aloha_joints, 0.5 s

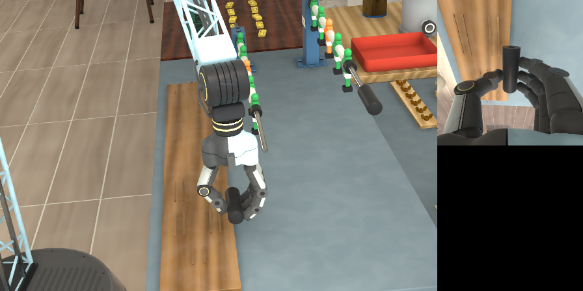R joints -2 104 -69 69 96 66 -79, 720 -401 84, 0 1 -100, 99 14 0, 25, tips 0 -24 175, 30 23 177, 0 24 178, -30 25 178. Torso joints 878. Camera 853 -1588 873, -11 87 -48, 99 9 -8
[-0.035, 1.810, -1.201, 1.202, 1.676, 1.155, -1.371, 0.16, 0.000, -0.024, 0.175, 0.030, 0.023, 0.177, 0.000, 0.024, 0.178, -0.030, 0.025, 0.178, 0.878]

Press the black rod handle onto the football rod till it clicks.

[-0.157, 1.766, -1.214, 1.177, 1.630, 1.191, -1.206, 0.07, 0.000, 0.016, 0.152, 0.030, 0.001, 0.169, 0.000, 0.000, 0.168, -0.030, 0.000, 0.169, 0.879]
